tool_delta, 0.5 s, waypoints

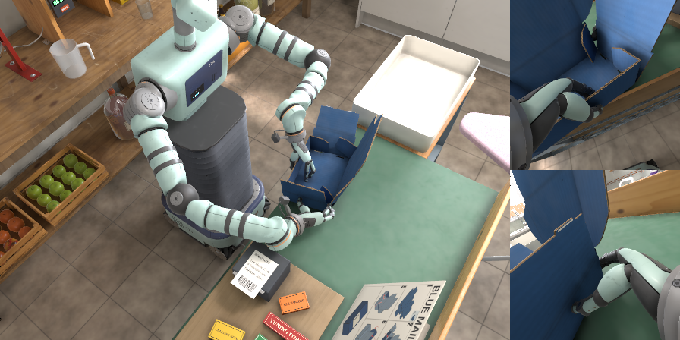R 114 1115 653, 13 47 87, 97 14 -22, 79, tips 13 -6 103, 17 81 106, 3 90 105. L 57 1145 797, -39 90 -17, -84 -28 47, 31, tips 16 -43 100, 18 -89 104, 3 -85 102. Base. Camera 1175, -5 82 57, 100 6 0

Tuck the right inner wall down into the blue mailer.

R513511508513511518483t503500500i499492501m503487501 L497495507497500499484t502483489i500500500m500493501
